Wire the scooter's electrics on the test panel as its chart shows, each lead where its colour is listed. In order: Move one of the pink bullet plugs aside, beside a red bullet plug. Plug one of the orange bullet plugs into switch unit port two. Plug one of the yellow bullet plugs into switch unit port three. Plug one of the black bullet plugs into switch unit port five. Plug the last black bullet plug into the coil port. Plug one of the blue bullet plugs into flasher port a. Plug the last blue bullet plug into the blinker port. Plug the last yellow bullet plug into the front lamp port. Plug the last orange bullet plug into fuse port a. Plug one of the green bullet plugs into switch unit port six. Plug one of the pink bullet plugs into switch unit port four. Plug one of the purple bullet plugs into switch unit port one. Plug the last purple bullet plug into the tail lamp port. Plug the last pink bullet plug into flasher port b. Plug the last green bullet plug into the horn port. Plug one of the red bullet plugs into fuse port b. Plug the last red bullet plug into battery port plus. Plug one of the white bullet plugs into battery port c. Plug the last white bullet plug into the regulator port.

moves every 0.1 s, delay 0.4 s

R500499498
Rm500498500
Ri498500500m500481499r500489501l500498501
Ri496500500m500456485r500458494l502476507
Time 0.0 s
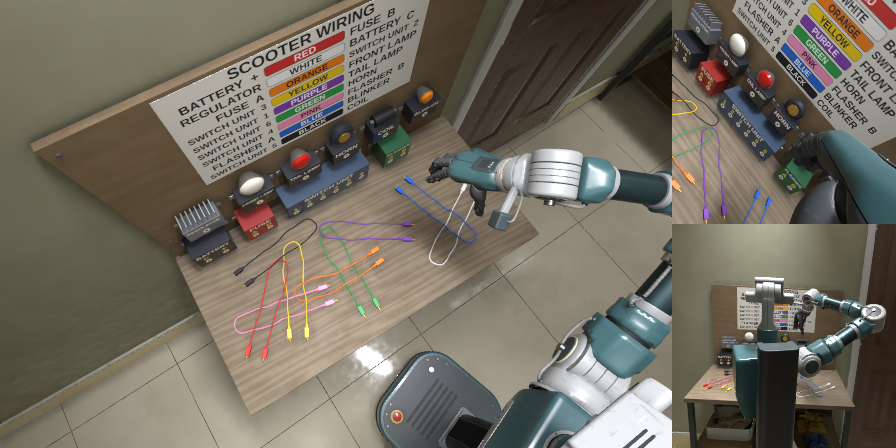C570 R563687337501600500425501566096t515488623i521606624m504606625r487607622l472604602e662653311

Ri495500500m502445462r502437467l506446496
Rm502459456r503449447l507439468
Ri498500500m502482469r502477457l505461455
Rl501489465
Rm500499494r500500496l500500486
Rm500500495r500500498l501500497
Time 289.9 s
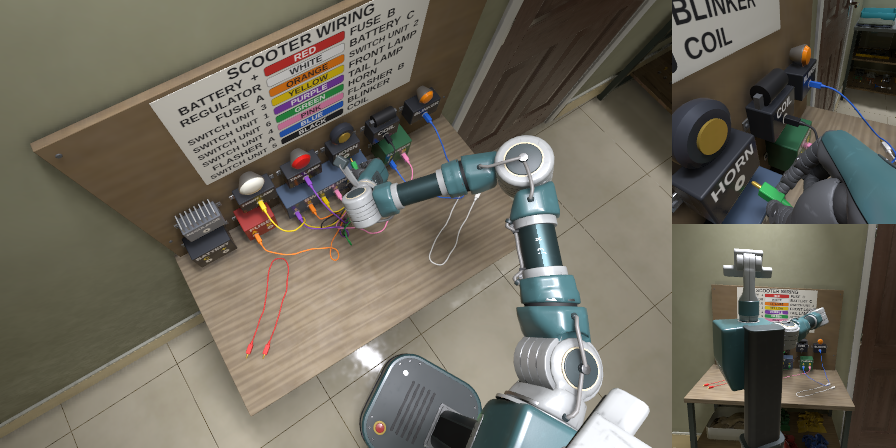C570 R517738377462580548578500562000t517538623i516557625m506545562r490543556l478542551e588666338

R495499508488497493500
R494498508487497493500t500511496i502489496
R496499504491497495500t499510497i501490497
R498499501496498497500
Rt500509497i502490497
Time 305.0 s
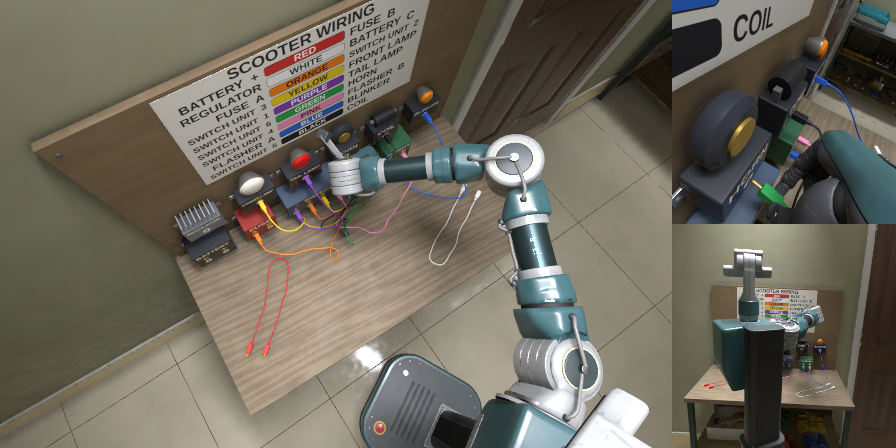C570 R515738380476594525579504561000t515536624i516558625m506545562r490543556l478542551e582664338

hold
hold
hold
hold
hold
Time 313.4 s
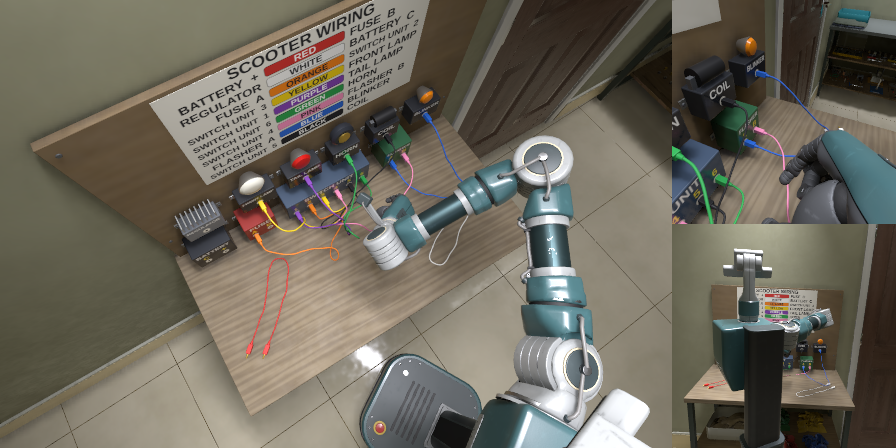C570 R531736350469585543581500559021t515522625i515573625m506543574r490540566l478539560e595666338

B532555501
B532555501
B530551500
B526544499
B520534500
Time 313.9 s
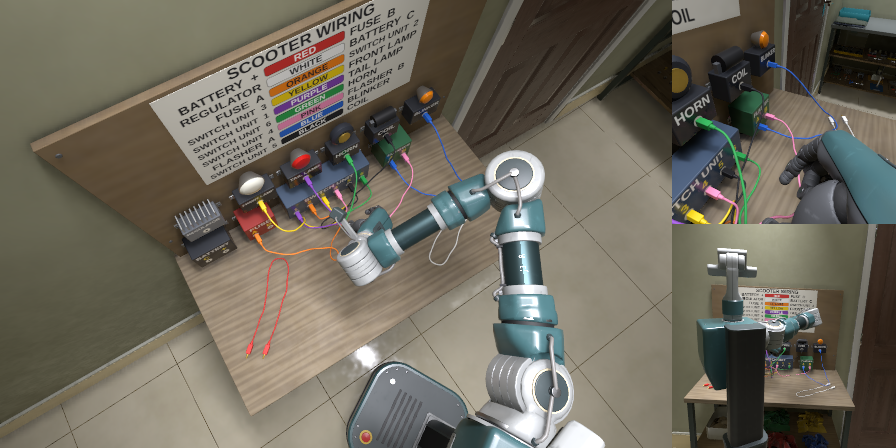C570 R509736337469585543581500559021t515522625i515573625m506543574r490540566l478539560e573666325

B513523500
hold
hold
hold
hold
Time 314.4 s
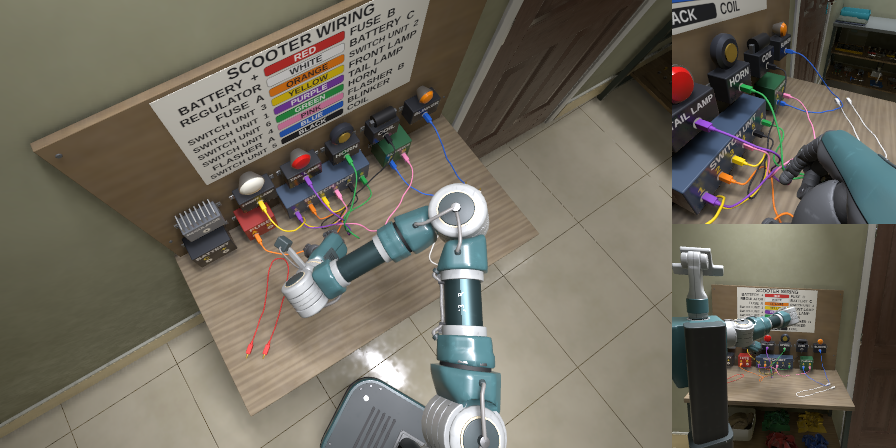C570 R488736325469585543581500559021t515522625i515573625m506543574r490540566l478539560e554667313

hold
hold
hold
hold
hold
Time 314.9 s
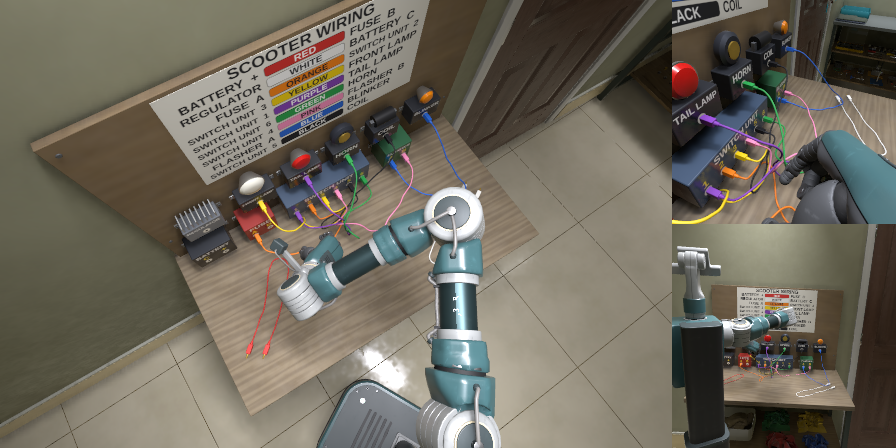C570 R489736325469585543581500558021t515522625i515573625m506543574r490540566l478539560e553666313

hold
hold
R505498490
R512497480
R520498467
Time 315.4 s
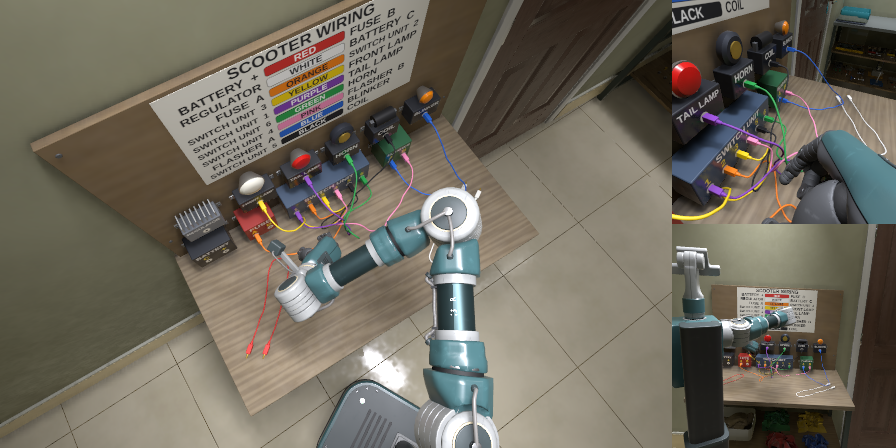C570 R488736325469585543581500559021t515522625i515573625m506543574r490540566l478539560e553666313

R523500460
R520501465
R513502476
R507501488
hold
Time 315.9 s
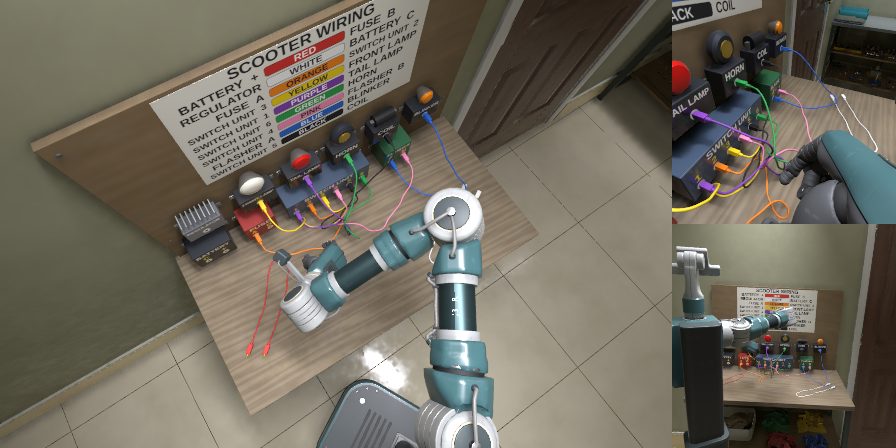C570 R494735316468584543581500559021t515522625i515573625m506543574r490540566l478539560e555668313

hold
R500500498
hold
hold
hold
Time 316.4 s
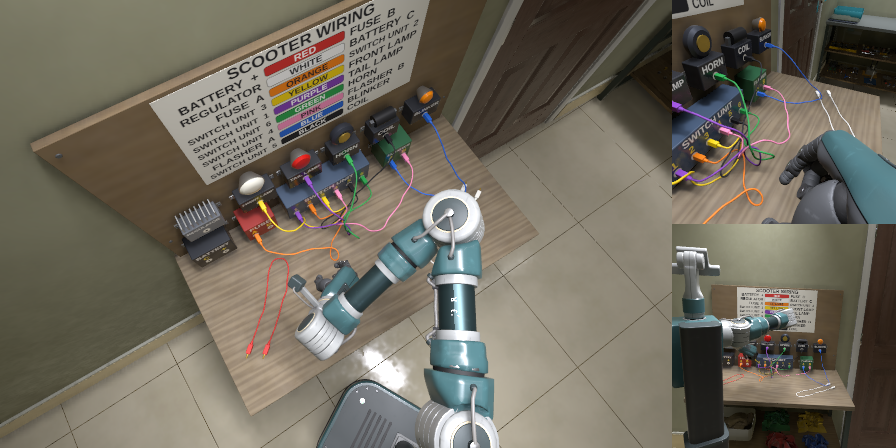C570 R499736308469585543581500559021t515522625i515573625m506543574r490540566l478539560e555669313

R500501496498500500500
R499503494496501500500
R499505491495501500500
R498507488493502499500
R498509485490502499500
R497511482488503500500
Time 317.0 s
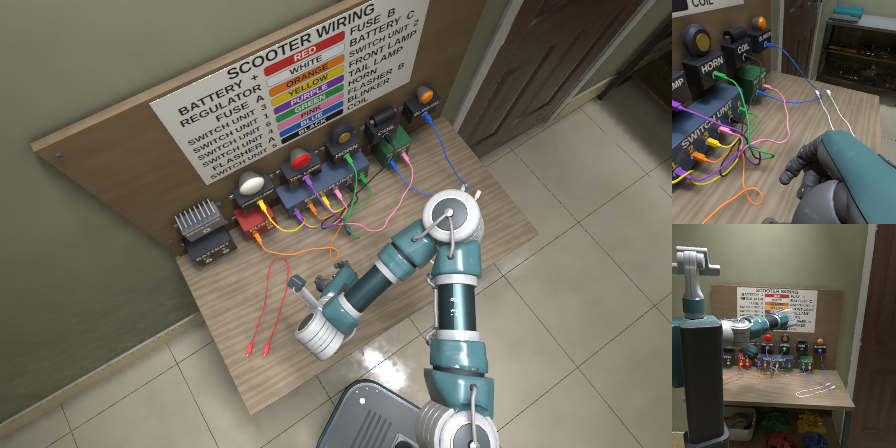C570 R498736307469585542581501559021t515522625i515573625m506543574r490540566l478539560e554669313

R497512478486503500500
R496512473484504500500e496506500
R495512469482505500500e496509500
R494513463479506501500e498510501
R492513457476506502500e498510500
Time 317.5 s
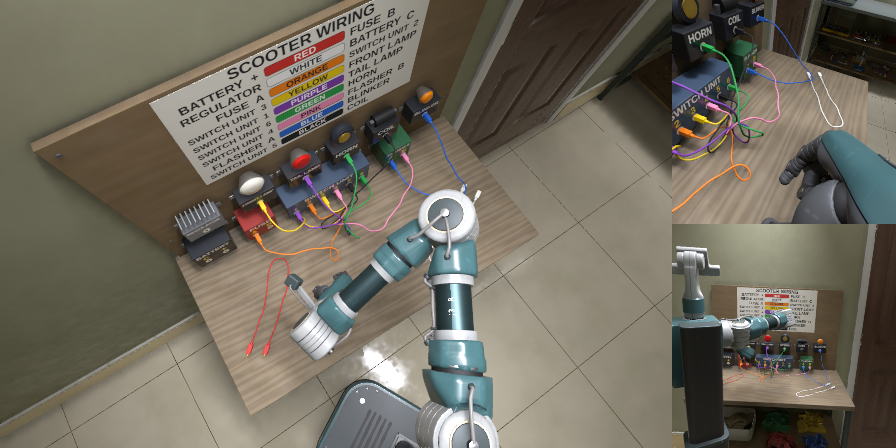C570 R497741300471591529584510554021t515522625i515573625m506543574r490540566l478539560e552670313

R490512449472508503500e498511500
R486510442469511505500
R482505437467514507500
R479499436466516508500
R477493438465518508500
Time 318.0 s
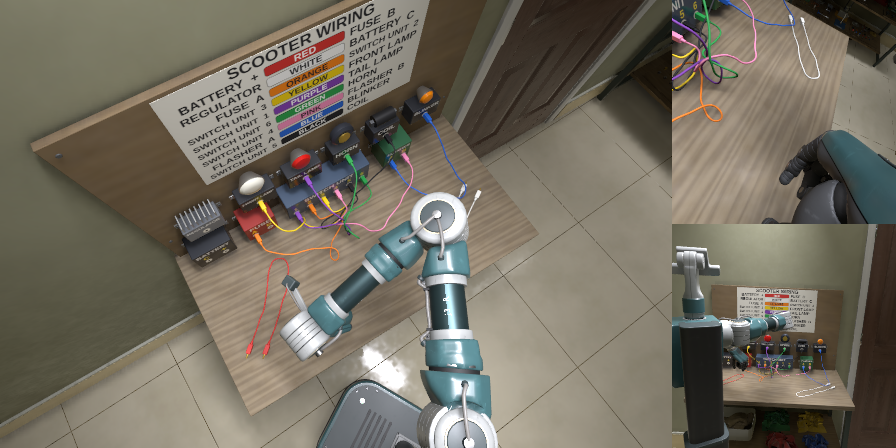C570 R493749278470595494588530536021t515522625i515573625m506543574r490540566l478539560e548674313

R473487442465520508500
R468480447465523507500
R464473453465526506500
R460468461465529505500
R456464471465532503500
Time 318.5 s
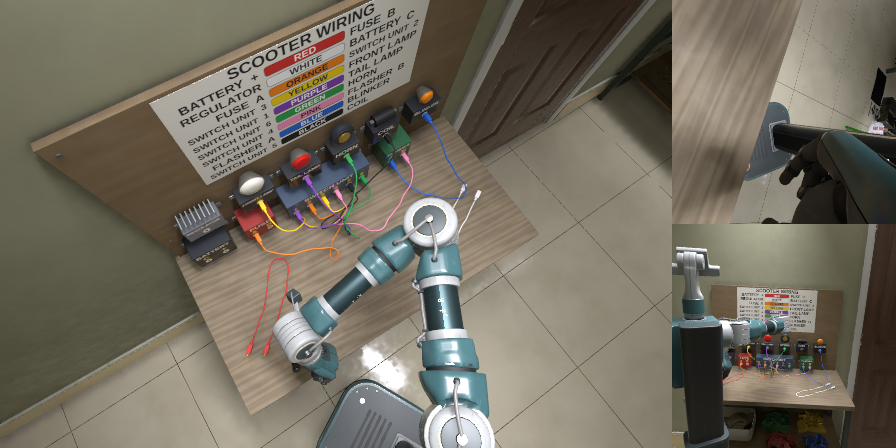C570 R482748246451574455586548485021t515522625i515573625m506543574r490540566l478539560e547681313

R453463483465534501500
R452463497466536500500
R453465510467538498500
R455467522469538496500
R458469531470538495500
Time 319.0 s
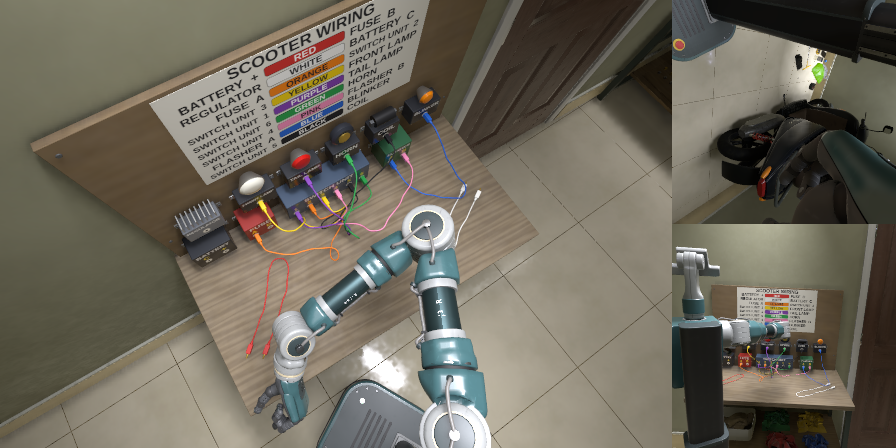C570 R459731228421542454558524422021t515522625i515573625m506543574r490540566l478539560e547688312

R462470538469538494500
R466473544468538492500
R472482546468536490500e503515495
R478493544469531489500e505524493
R486506541471526488500e506530490
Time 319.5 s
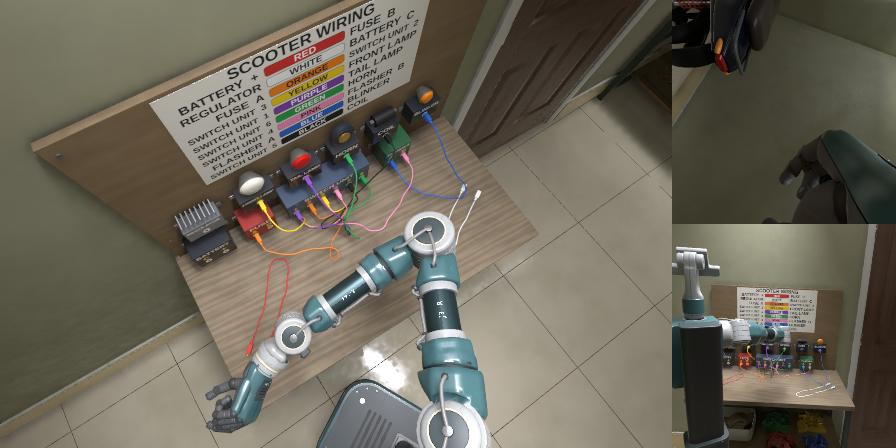C570 R438715239406533489503477403021t515522625i515573625m506543574r490540566l478539560e550693311

R491512538473523487500e507527491
R497518534474520485500e507526490
R502523531474518484500e508525489
R507527526474516483500e510524489
R511529522475514483500e512521489
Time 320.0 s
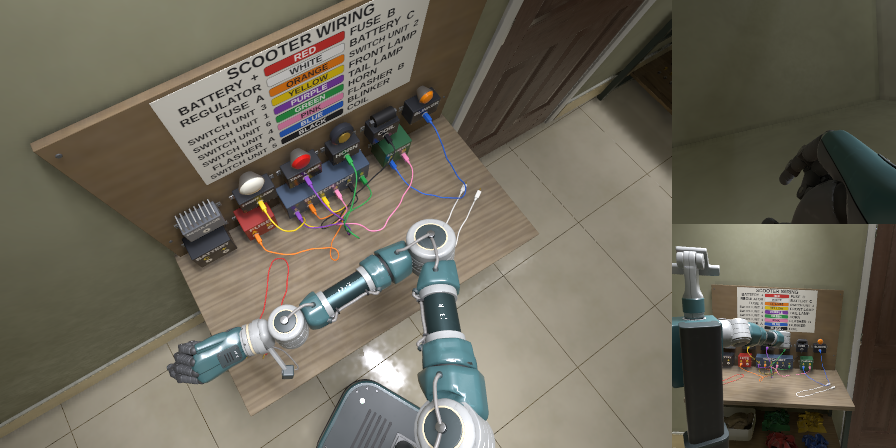C570 R426713265419557516444437446021t515522625i515573625m506543574r490540566l478539560e551702308

R515529516475511482500e511520488
R518528512476509483500e512519488
R521526507477507483500e512517488
R522524503477506484500e513515489
R523521499478504486500e513513489
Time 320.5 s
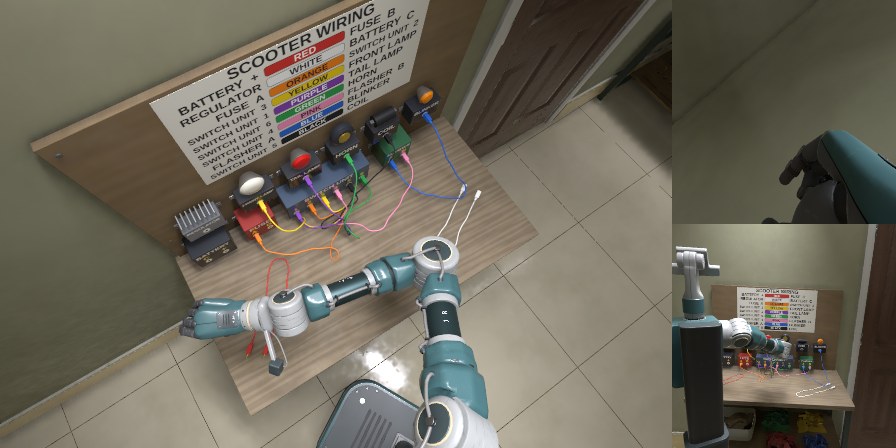C570 R431728277444583502417444493021t515522625i515573625m506543574r490540566l478539560e556714303

R523517497479502487500e513513489
R524513496480501489500e513511489
R523510495481500490500e513509490
R522507493482499492500e512508490
R520504493484499493500e511507491
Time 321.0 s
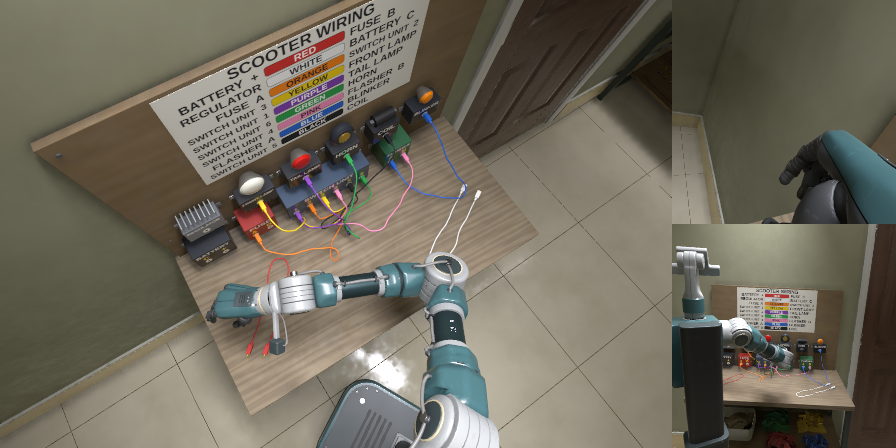C570 R442739278465590474407468517021t515522625i515573625m506543574r490540566l478539560e562722297

R519503494486499494500e510506492
R517501495487498495500e509505493
R515499495489498497500e508504493
R513498496490498498500e507504494
R511498496492499498500e506503495
